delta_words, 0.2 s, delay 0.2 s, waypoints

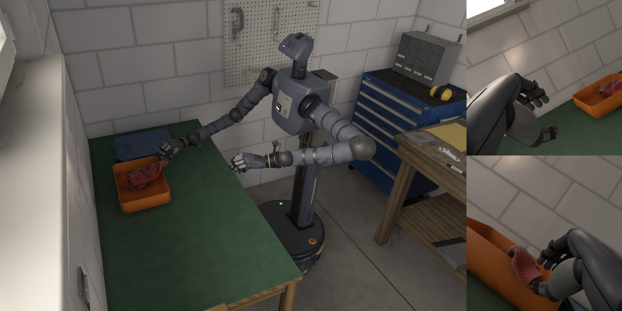R -374 1073 1498, -60 59 -55, -43 -81 -39, 25, tips 15 20 125, 21 60 126, 4 59 125, -13 60 122, -28 49 110. L 20 895 1172, -69 72 11, 73 67 16, 39, tips 15 -20 124, 21 -73 125, 4 -74 125, -12 -74 122, -27 -76 109. Base. Camera 1333, 0 58 82, 100 -1 0

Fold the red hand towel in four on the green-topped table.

R right 2 down 4 away 2 close 22t500514499i500489499m500491500r500492500l500499500 L right 1 tipaway 0 open 1t500501500i500500500m500500500l500500500 B500500500
